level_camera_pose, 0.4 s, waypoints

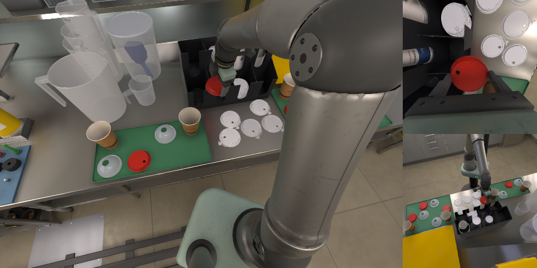R 68 487 509, -6 98 18, 34 19 -92, 88. Base. Head 20 60. Camera 672, 0 87 50, 100 0 0
R517622377494598518534519408088 B500500500 E500500

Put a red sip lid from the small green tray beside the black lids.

R521621396496597522520522405082
